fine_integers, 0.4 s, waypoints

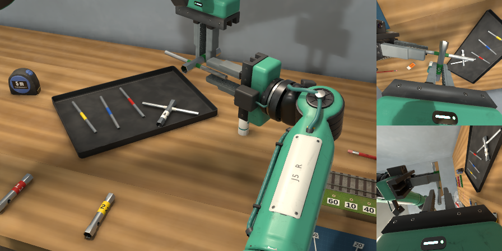R 712 200 232, -25 97 0, -1 0 -100, 22. L 730 253 238, 0 0 -100, -26 97 0, 14. Camera 296 -341 624, 44 67 -60, 83 -55 0
71159,20007,23201,-15629,-1969,2065,2202,72992,25265,23754,4130,-31129,4,1371

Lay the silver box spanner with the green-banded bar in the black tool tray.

71343,19542,23190,-15640,-1948,2051,3609,72981,25273,23794,4139,-31117,4,0
